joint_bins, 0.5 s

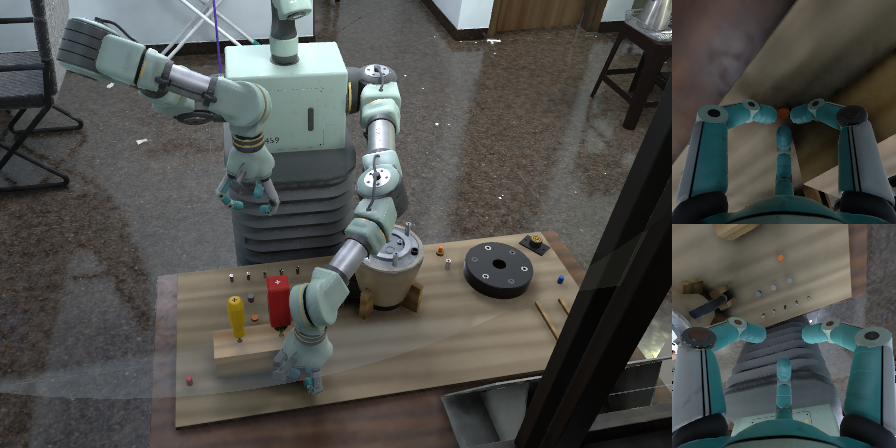R joints 137 27 -115 126 -78 80 20, 344 -100 276, 0 0 -100, -76 -65 0, 44, tips 0 -30 133, 26 15 132, -26 15 133. L joints 86 -5 -108 40 -99 89 -87, 601 -28 25, -7 -8 -99, -23 -97 9, 19, tips 0 17 133, 15 -9 133, -15 -9 133. Torso joints 303. Base. Camera 1312 -103 1046, -75 14 -65, 16 99 3

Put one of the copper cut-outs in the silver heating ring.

128 128 128 128 128 128 128 79 128 128 128 128 128 128 128 128 128 126 127 128 126 128 127 127 0 128 126 126 125 131 126 131 130 126 128 128 128 128
